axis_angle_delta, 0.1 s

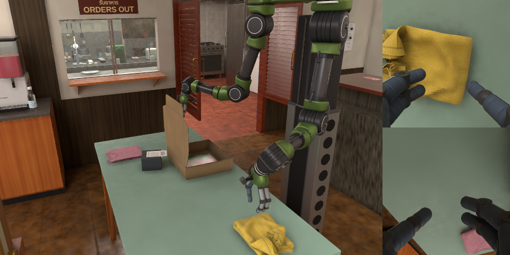R 350 -671 186, 24 0 -97, 26 96 6, 37, tips 0 -27 146, 12 27 147, -12 27 147. L 453 314 124, 7 1 -100, -2 -100 -1, 53, tips 0 35 145, 12 -34 146, -12 -34 146. Base. Camera 1082 1131 805, -38 -86 -34, -91 42 -2

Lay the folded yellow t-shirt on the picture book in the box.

right position: 0.0 0.0 0.0; gripper: 3.7; thumb: 0.0 0.0 0.0; index: 0.0 0.0 0.0; middle: 0.0 0.0 0.0
left position: -0.8 -1.9 -2.6; rotation: -0.13 0.99 0.01 1.9; gripper: 5.3; thumb: 0.0 0.0 0.0; index: 0.0 0.0 0.0; middle: 0.0 0.0 0.0
base: 0.0 0.0 0.0
